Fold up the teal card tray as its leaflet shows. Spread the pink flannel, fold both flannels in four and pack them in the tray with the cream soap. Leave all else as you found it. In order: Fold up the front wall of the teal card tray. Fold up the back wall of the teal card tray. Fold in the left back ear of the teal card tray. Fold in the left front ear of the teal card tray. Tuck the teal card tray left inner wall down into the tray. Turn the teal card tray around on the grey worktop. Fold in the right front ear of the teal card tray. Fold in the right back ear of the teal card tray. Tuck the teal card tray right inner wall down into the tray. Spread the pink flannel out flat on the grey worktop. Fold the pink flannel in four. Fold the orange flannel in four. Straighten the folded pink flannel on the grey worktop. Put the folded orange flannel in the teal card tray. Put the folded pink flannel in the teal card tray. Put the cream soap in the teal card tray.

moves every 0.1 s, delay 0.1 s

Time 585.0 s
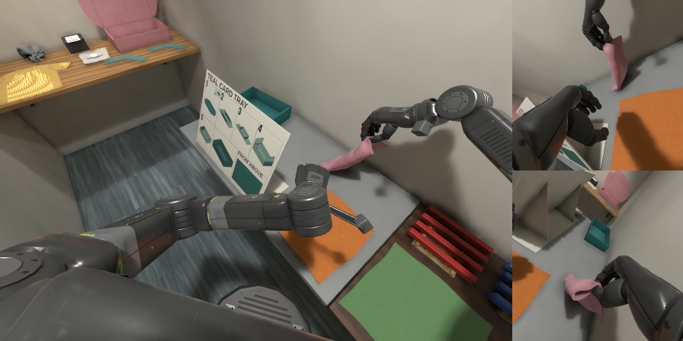C553 R584611364494600507438491578000t515545621i517560626m503556624r487551622l472554610e619571268 L537623327502596528462527411040t515481624i521426625m504425625r487425621l473424609e453613303 E514552

R495470504502500502500
R495471504502500502500
R496475503502500501500
R497481501
R498488500
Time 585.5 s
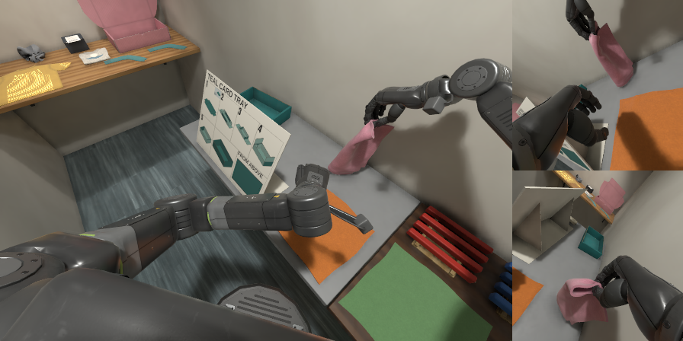C553 R582597367492599510439487578000t515545621i517560626m503556624r487551622l472554610e619566271 L537623327502596528462527411040t515481624i521426625m504425625r487425621l473424609e453613303 E514552

hold
hold
hold
hold
hold
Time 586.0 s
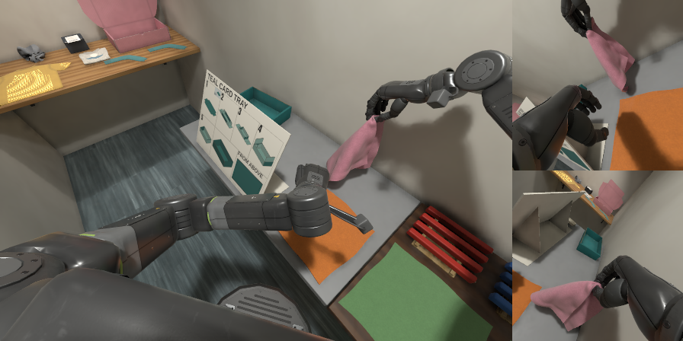C553 R582595367492599511439487578000t515545621i517560626m503556624r487551622l472554610e619565271 L537623327502596528462527411040t515481624i521426625m504425625r487425621l473424609e453613303 E514552

hold
hold
hold
hold
hold
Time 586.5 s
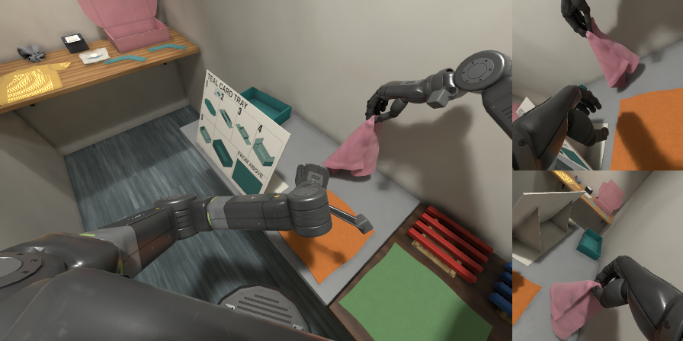C553 R582595367492599511439487578000t515545621i517560626m503556624r487551622l472554610e619565271 L537623327502596528462527411040t515481624i521426625m504425625r487425621l473424609e453613303 E514552

hold
hold
hold
hold
hold
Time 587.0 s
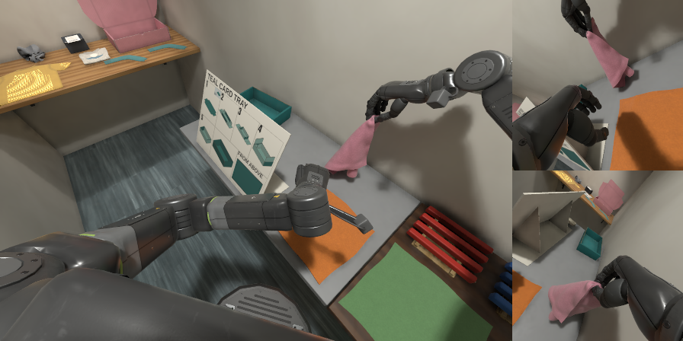C553 R582595367492599511439487578000t515545621i517560626m503556624r487551622l472554610e619565271 L537623327502596528462527411040t515481624i521426625m504425625r487425621l473424609e453613303 E514552

hold
hold
hold
hold
hold
